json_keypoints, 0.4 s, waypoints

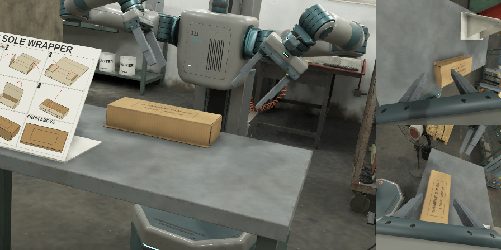R 615 53 1026, 4 59 -81, 97 18 18, 100. L 679 380 1005, 3 -57 -82, 20 -80 57, 80. Base. Camera 1965 804 1278, -87 -40 -27, -44 89 12
{"right": {"points": [610.8, -17.3, 1123.4, 557.1, 42.3, 1015.8, 673.5, 64.0, 1037.0]}, "left": {"points": [675.4, 449.2, 1102.7, 689.4, 340.3, 1033.1, 669.2, 420.1, 976.1]}, "base": [0.0, 0.0, 0.000]}

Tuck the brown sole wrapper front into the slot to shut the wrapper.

{"done": true}
